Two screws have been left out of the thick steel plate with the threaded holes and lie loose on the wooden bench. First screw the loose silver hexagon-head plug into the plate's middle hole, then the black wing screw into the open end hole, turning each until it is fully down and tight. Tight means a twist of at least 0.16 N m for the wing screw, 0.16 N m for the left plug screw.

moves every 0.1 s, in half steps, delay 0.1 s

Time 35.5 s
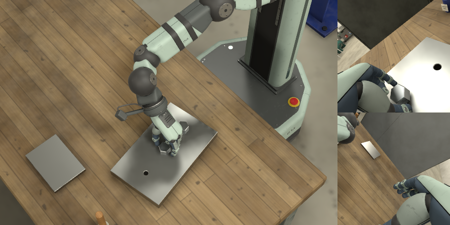C559 R468763522500600500423500436081t513490603i518589604m503590605r489590602e485714603 L491829421489598486421500561024t513486604i513436605m506463562r491466555e526770493

L504498500500512500500t500495500i500505500
L504498500500514500500t500496500i500505500
L503498501500510500500t500499500i500505500
L503498503500506500500t500501500i500505500
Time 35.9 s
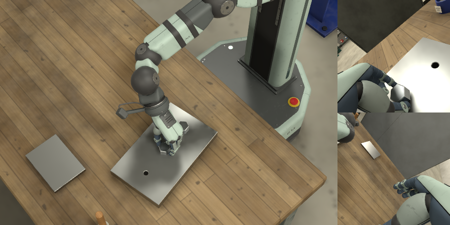C559 R468763523500600500423500436081t513490603i518589604m503590605r489590602e485714603 L491829421488598487426500567016t513482605i513442605m506463562r491466555e527766493

L505498502501504502500t500497499i500502499
L504500500500506500500t501486497i502512497m500500499r500500499
L504500500500518500500t502476493i504522492m500500497r500500497
L504498500500534500500t503471490i505526489
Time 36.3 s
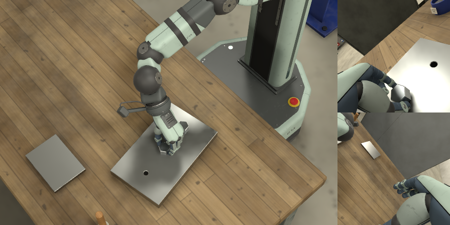C559 R468763522500600500423500436081t513490603i518589604m503590605r489590602e485714603 L491829421488599488429500571015t513481604i513444605m506463562r491466555e528763492

L506498498501556497500m500500497
L503498497500576496500t503471489i504526488m500500497r500500498
L503498497501592493500t502471489i505525489r500500498
L502498499503602490500m500500497r500500498
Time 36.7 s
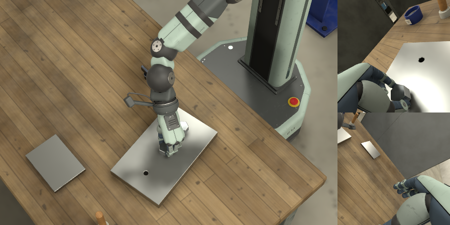C559 R468763523500600500423500436081t513490603i518589604m503590605r489590602e485714603 L491829421486599494463500593013t514480604i513446605m506463558r491466552e535748489

L500500500499604487500t501472489r500499498
L500500500496606484500
L499500503493606483500t500473490m500500498r500499498
L500500504490606485500
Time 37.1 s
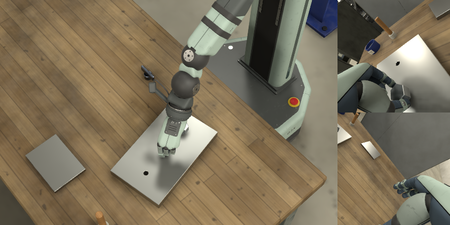C559 R468763522500600500423500436081t513490603i518589604m503590605r489590602e485714603 L491829421494600502541500591012t515479604i512445605m506463556r491466550e546739483

L500500504486608486500
L502500506483608490500i505527488m500499498r500499498
L504500505484608493500
L502500506486606497500
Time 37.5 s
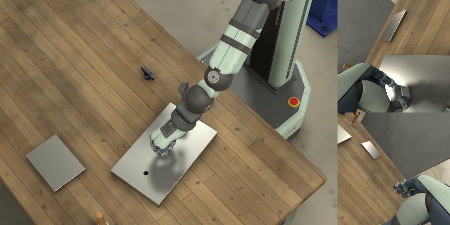C559 R468763522500600500423500436081t513490603i518589604m503590605r489590602e485714603 L490829421502600493594501533012t514478604i512444605m506463554r491465548e552742475

L503502507489604500500
L503502507492598501500e526614440
L502502506494576502500e521618455
L505500502498552501500
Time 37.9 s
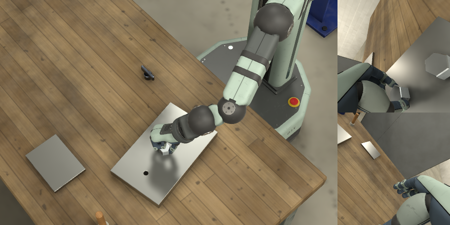C559 R469763522500600500423500436081t513490603i518589604m503590605r489590602e485714603 L490829421493599486590500456013t512479604i513445605m506462553r491464547e558759463

L506500504499526498500
hold
hold
hold
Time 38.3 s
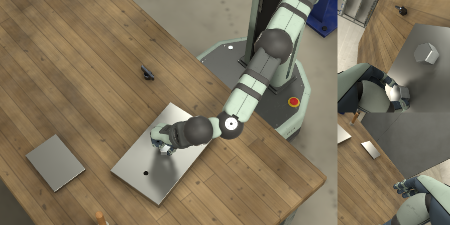C559 R468763522500600500423500436081t513490603i518589604m503590605r489590602e485714603 L490829421489598487577500436013t513479604i513445605m506462553r491464547e559773460

L503500503500496500500t502480494i503519493
Lt501494499i501506499
L503500503500496500500t500501500i499500500
L503500503500494500500i499500500
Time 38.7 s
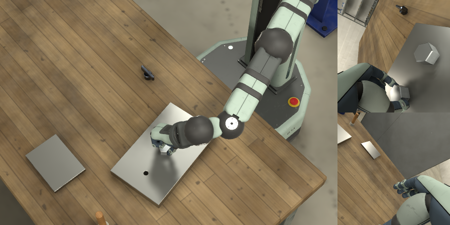C559 R468763522500600500423500436081t513490603i518589604m503590605r489590602e485714603 L490829421489598487577500436013t512479604i514444605m506462553r491464547e559772460

L501500504500486500500t500501500i500500499
L500500504502474499500t500501500
L499498507502456499500t501504500i501498500
L500496504504438499500t500507500i500494500m500501503r500501503
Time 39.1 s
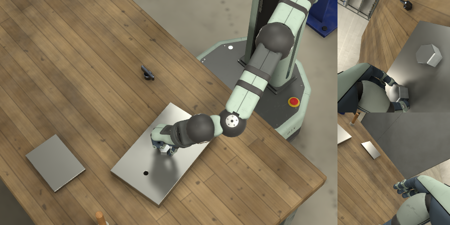C559 R469763522500600500423500436081t513490603i518589604m503590605r489590602e485714603 L490830421490599486584501446016t512481604i513442605m506462553r491464547e558767461

L503496501506420498500t501507500i500492500m500501505r500501504
L502496499508406499500t500504500i499494500r500501504
L502496499512402502500t500501500i499498500m499500505r500501505
L502498499512402504500t500499500m499500505r500501505
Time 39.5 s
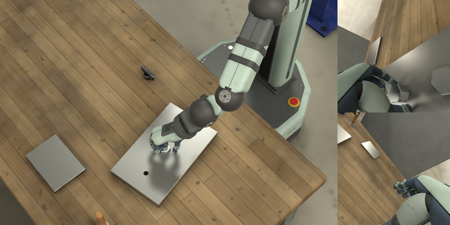C559 R468763522500600500423500436081t513490603i518589604m503590605r489590602e485714603 L491829421500599488600500502026t512487604i513435605m506463557r491465550e553746471

L502498499514402507500
L500498500514402509500m500500503
L503498501511402513500
L503498501508402514500
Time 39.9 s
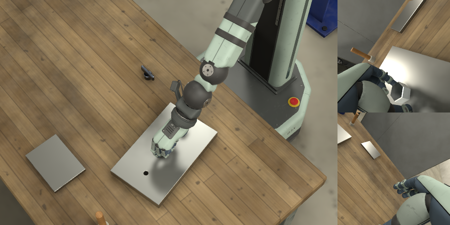C559 R468763522500600500423500436081t513490603i518589604m503590605r489590602e485714603 L491829420500600500571500570025t512487604i512435605m505463561r491466555e548739480

L503500503506402515500
L503500503504402516500
L501500504501402513500
L502500506499402509500
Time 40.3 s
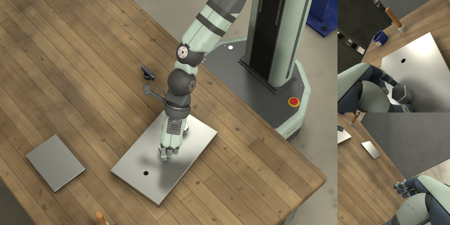C559 R468763522500600500423500436081t513490603i518589604m503590605r489590602e485714603 L491829420488599500504500600025t512486604i512435605m505463562r491466555e541741487

L502500506499406507500
L501500504500410504500
L500500504499426503500e454618518
L499502507500446500500
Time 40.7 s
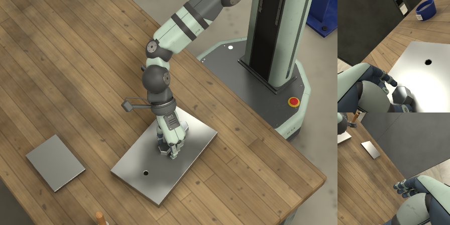C559 R468763523500600500423500436081t513490603i518589604m503590605r489590602e485714603 L492829420487599489436500577025t512487604i512435605m505463562r491466555e530758491

L501500508500470500500
L501500508
hold
hold
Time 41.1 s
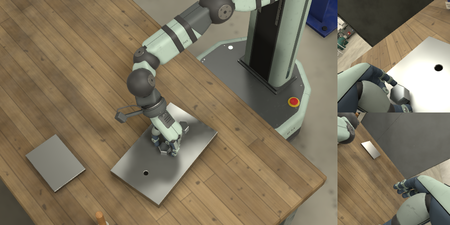C559 R468763522500600500423500436081t513490603i518589604m503590605r489590602e485714603 L491829421490598486418500558025t512487604i512435605m505463562r491466555e526772493

L504500500500502500500t500499500i500501500
L504500500500504500500t500496500i500504500
L504498500500508500500t500495500i500505500
L504498500500510500500i500505500
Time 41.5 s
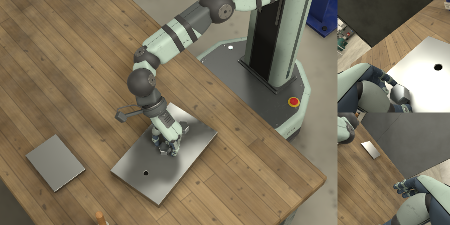C559 R468763522500600500423500436081t513490603i518589604m503590605r489590602e485714603 L491830421490598486419500559024t512486604i512436605m505463562r491466555e526771493

L505498502500510500500t500496500i500505500
Lt500496500i500505500
L505498502500504500500t500496500i500505500
L504500500500506500500t500501500i500505500
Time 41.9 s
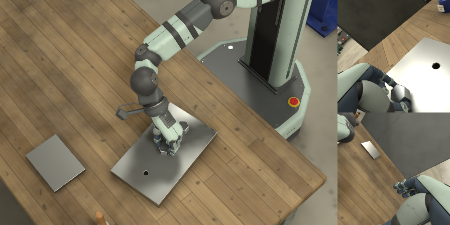C559 R468763523500600500423500436081t513490603i518589604m503590605r489590602e485714603 L491829421489598487423500564016t513482605i513442605m505463562r491466555e526768493

L504500500500514500500t500499500i500501500
L506498500500528500500t501488497i502510497m500500499r500500499
L506498500500548500500t502476493i503519493m500500497r500500497
L504498499501568497500t502470489i504525489
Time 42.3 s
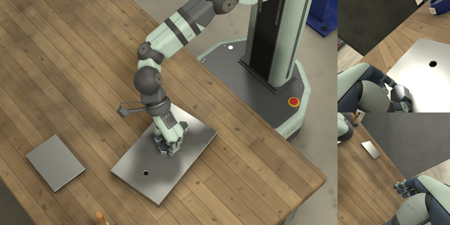C559 R468763522500600500423500436081t513490603i518589604m503590605r489590602e485714603 L491830421487599488432500573015t513482605i513445605m505463562r491466555e528761492

L504498499502586495500m500500497
L504498499501596493500t502471489i504525489m500500497r500500498
L501498497500600489500r500500498
L499498498499602486500m500500497r500500498
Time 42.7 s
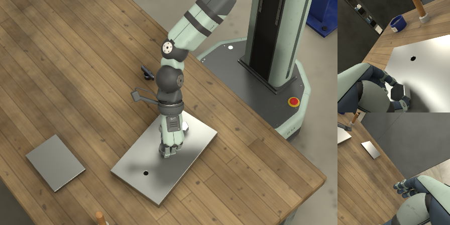C559 R468763523500600500423500436081t513490603i518589604m503590605r489590602e485714603 L491830421487599498487500599012t513479604i516445605m505463558r491466552e539743487

L500498500496602484500r500499498
L501498502491600484500
L501498504490602485500m500500498r500499498
L501498504489602487500
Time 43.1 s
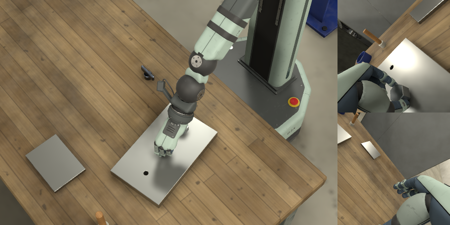C559 R468763522500600500423500436081t513490603i518589604m503590605r489590602e485714603 L490830421498600501560501580012t513479604i514445605m505463556r491465549e548739481

L502500506486602491500
L504500505484598493500t503473490m500499498r500499498
L504500505488580496500
L506500504493554499500
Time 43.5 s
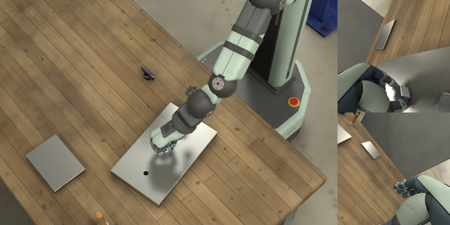C559 R468763522500600500423500436081t513490603i518589604m503590605r489590602e485714603 L490830421501599490599501516012t513478604i514444605m505463554r491465548e553744473

L506500504497528499500
hold
hold
Lt502480493i502521492
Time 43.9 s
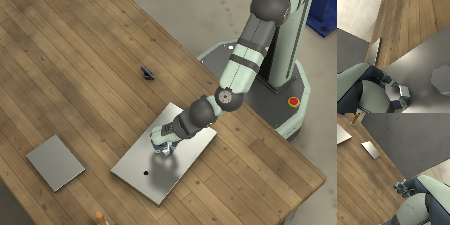C559 R468763522500600500423500436081t513490603i518589604m503590605r489590602e485714603 L490830421498599487599501490013t513478604i514444605m505462553r491464547e555748469

L503500503499496498500t501493498i501507498
Lt500501500i501500500
L503498501500494500500i501500500
L503498501502488499500i501500500
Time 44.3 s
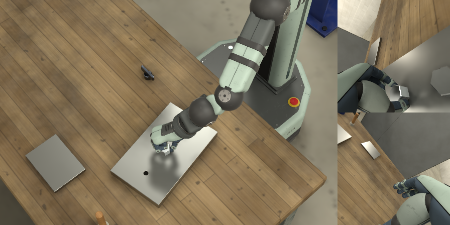C559 R469763522500600500423500436081t513490603i518589604m503590605r489590602e485714603 L490830421499599486600500491014t513479604i513442605m505462553r491464547e554748469

L503498501502478499500t500501500
L501498502504462500500t500503500i500498500
L500498500507444501500t500507500i500494500m500501503r500501502
L502498499510430504500i499493499m500501506r500502505
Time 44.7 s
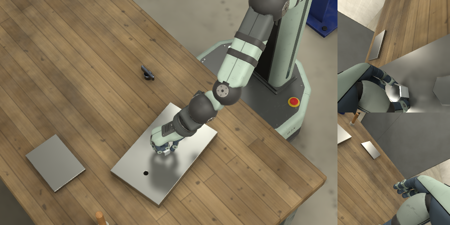C559 R468763522500600500423500436081t513490603i518589604m503590605r489590602e485714603 L490830421501599489600500509016t513480604i514441606m505462553r491464547e553745472

L502496499511420506500t500504500m500502506r501502506
L502498499512414508500i499499500m500501506r501501505
L503498501510416509500m500500504r500500504
L503498501507434508500m500499503r500500503
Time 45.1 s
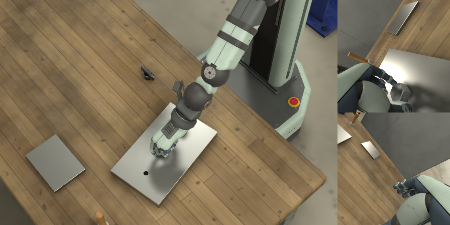C559 R469763522500600500423500436081t513490603i518589604m503590605r489590602e485714603 L491830421501600499577500564024t513486604i513434605m505464559r492466552e550739479

L503496501505456507500
L503498501501478504500m500500501
hold
L501500502500498500500
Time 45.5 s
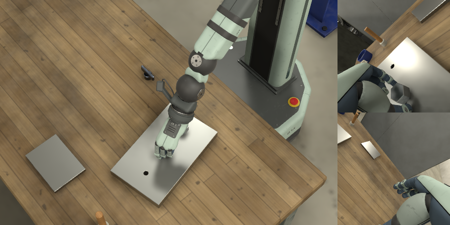C559 R468763522500600500423500436081t513490603i518589604m503590605r489590602e485714603 L491830421496600502549500587024t513486604i513435605m505463562r492466555e547739482

hold
L501498502
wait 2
L501498502
L499498503
L499498503
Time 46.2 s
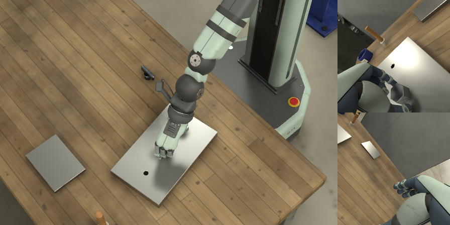C559 R468763522500600500423500436081t513490603i518589604m503590605r489590602e485714603 L491830421496600502548500588024t513486604i513435605m505464562r492466555e547739482

hold
hold
L501498502500502500500t500497500i500504500
L501498502500504500500t500496500i500505500
L503498501500500500500t500496500i500505500
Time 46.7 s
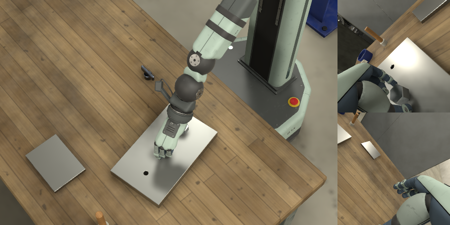C559 R468763522500600500423500436081t513490603i518589604m503590605r489590602e485714603 L490830421496600502549500587024t513486604i513436605m505464562r492466555e547739482

L503498501500496500500t500496500i500505500
Lt500497500i500505500
L501498502500500500500t500497500i500505500
L501498502500502500500t500497500i500506500
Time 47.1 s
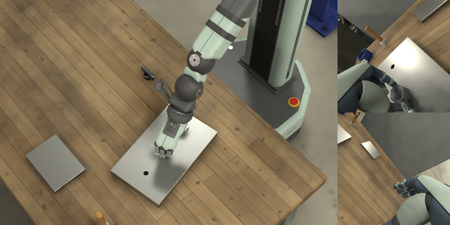C559 R468763522500600500423500436081t513490603i518589604m503590605r489590602e485714603 L490830421496600502548500588016t513481604i513442605m505464562r492466555e546739482

L503498501500504500500t500501500i500502499
L503498501500504500500t501490498i502512497m500500499r500500499
L501500504499504498500t501480494i503521492m500500497r500500498
L501498504497510499500t502472490i505527488
